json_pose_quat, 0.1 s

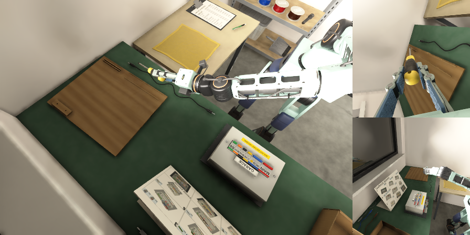R 546 -487 190, 6 -89 -44, -53 35 -78, 31. Base. Camera 878 -175 755, -36 -23 -91, -63 78 6
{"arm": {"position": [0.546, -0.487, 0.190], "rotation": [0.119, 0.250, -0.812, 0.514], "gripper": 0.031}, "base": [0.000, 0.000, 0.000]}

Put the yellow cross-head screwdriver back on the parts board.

{"arm": {"position": [0.546, -0.500, 0.177], "rotation": [0.197, 0.363, -0.755, 0.510], "gripper": 0.001}}
